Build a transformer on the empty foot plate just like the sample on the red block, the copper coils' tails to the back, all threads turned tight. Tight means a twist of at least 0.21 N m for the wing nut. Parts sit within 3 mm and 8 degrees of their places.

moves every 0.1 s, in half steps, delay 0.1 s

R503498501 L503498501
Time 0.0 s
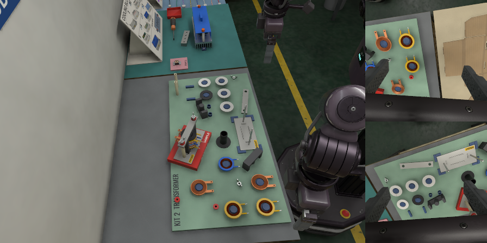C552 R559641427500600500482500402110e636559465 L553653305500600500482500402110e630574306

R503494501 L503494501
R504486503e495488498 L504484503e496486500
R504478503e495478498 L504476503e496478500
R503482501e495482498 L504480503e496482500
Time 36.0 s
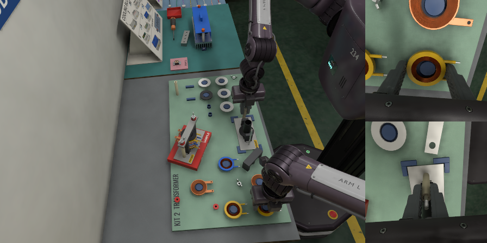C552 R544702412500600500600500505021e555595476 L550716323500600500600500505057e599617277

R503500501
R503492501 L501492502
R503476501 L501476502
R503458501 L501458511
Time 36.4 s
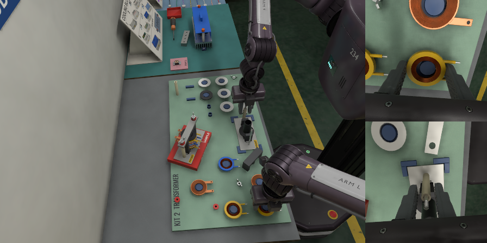C552 R544700412500600500600500505025e556595477 L550714323500600500600500505057e600617277

R504438503e522466509 L502440528
R501434506500502500540e526464512 L500428547
R496450515500506500540 L499430564
R489476534499512498540 L497438579e447454538
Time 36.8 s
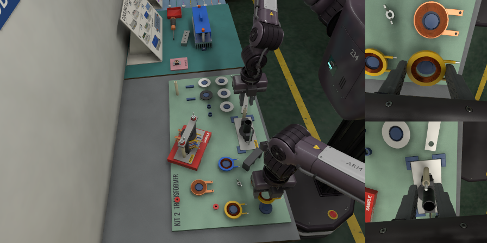C552 R544688413500600500600500503025e561588480 L549700332500600500600500505057e596611279

R480506556499518498540 L496446586e443440549
R474530572500524500540 L496454590e445440557
R472544582501528502537 L498460594e445452561
R473550583501530502500 L499466596e448450569
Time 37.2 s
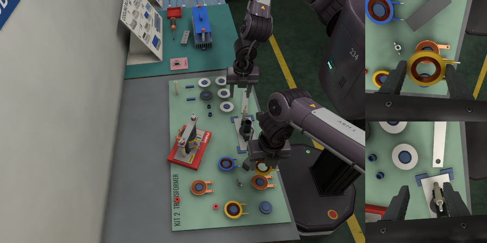C552 R538693428500600500599500485064e563592491 L548689352500600500600500505057e583599291

R472552582500530500500 L499472596e452452576
R471554580500530500500e507558552 L497476597e453466578
R473554575501528502500e508558549 L495482597e451480578
R477548564501524502500e509550538 L496492599e452490580
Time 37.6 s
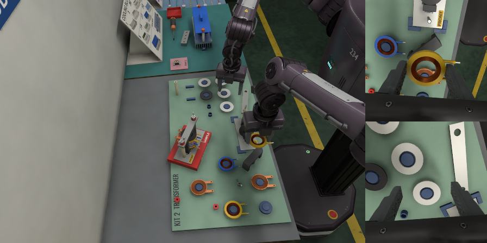C552 R531705445500600500593500463072e566603502 L547684373500600499600500505057e573590308

R485534547500518500500e507542528 L498502598e454498586
R491520528500512500500 L499514591
L499530578
R500500500 L499542558
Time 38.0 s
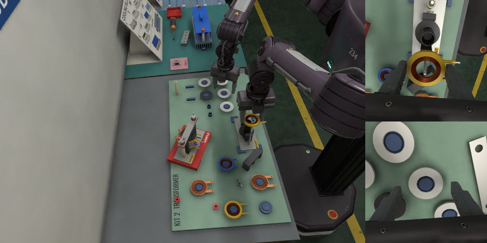C552 R529710453500600500589499454072e567608507 L546688394500600499600500505057e563592327

L499540531
L501530511
L503514501
L503502496
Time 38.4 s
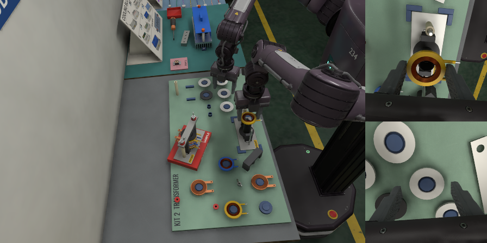C552 R529710453500600500589500455072e567608507 L545695399500600500600500505057e560596332

hold
hold
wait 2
R503498496 L502500495
R502498495
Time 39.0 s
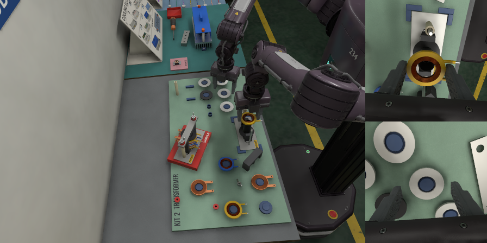C552 R529710453500600500589500455072e567608507 L545695398500600500600500505057e560596331

hold
hold
hold
R504510500 L504508498
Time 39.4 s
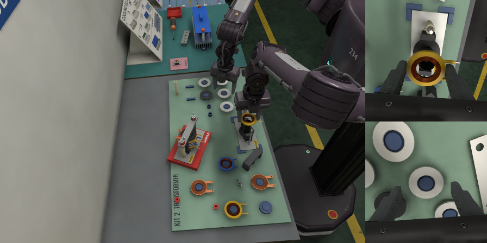C552 R529710452500600500589500455072e567608507 L545695398500600500600500505057e560596331

R504522500 L504518498
R502524499 L504526498
R500518500 L501530497
R502508499 L501540497
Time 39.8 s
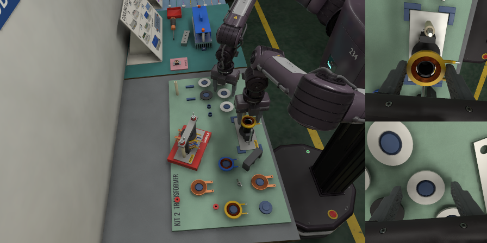C552 R529715453500600500589500455072e566611506 L545701398500600500600500505057e558599332

L502550499
L504546498
L504534498
L502522499
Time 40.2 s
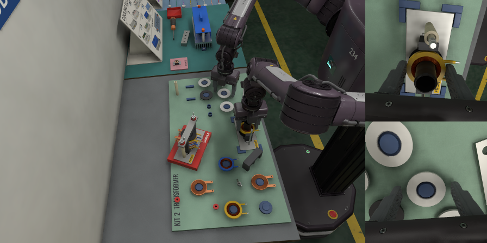C552 R529716452500600500589500455072e566611506 L546711398500600500600500505057e556604334

L501514497
L501506497
hold
hold
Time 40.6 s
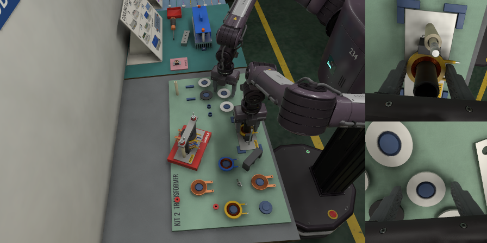C552 R529716452500600500589500455072e566611506 L545713398500600500600500505057e555606334

R502498499500500500475 L504498498500500500513
hold
hold
hold
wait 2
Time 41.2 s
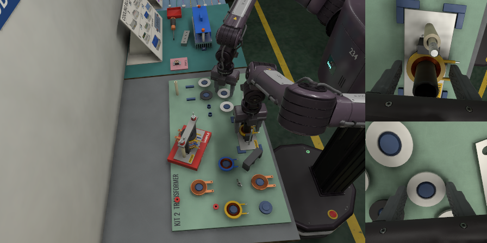C552 R529716453500600500589500455057e566611506 L546713398500600500600500505070e555606334

L502498499
L502484499
R503496496 L502464499
R503482496 L501440497e514464491
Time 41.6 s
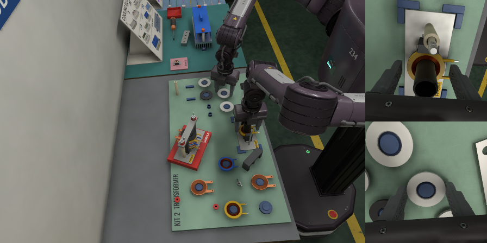C552 R529715452500600500589499455057e566611506 L546709398500600500600500505070e556604334

R504464494501496502500 L502420495500500500503e522450485
R508442479501490502500 L505412487
R515426457500484500500 L504416471
R520426435502480499500e486460465 L505440445
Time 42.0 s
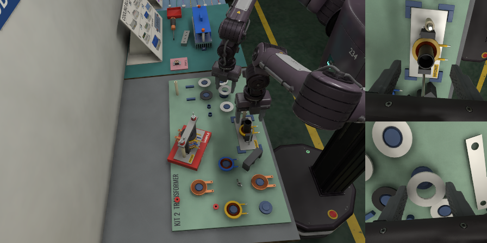C552 R530704448499600500592500461057e567606506 L546691395500600500600500505073e562593328

R522434421502478499500e478460453 L505472422
R525442413500478500500e475464443 L506502409
R526450410499478498500 L507522406
R528458409499480498500 L508534408
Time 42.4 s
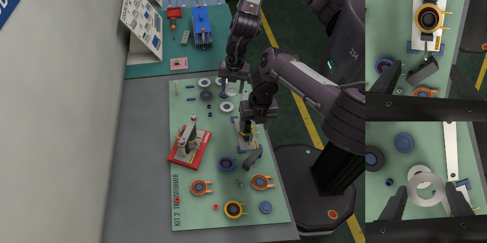C552 R536691429500600500597500477057e562597494 L547690376500600500600500505073e569593311

R531466406500480500500 L507542411
R531478401500478500500e473482420 L507548412
R530492404500478500500e476486416 L506552415
R526516415498480501500 L505552420
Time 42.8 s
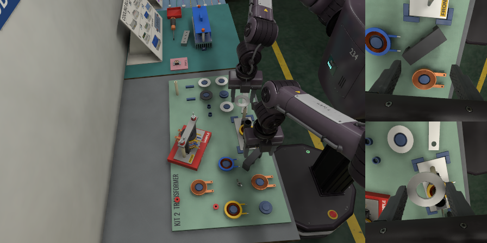C552 R542686408500600501600500493057e557593477 L548700357500600500600500505073e577600296

R522536430497482499500 L506548429e532546450
R514542458498486501500 L505538449e525542459
R507536486498490501500 L503524468
R504520500 L502510486
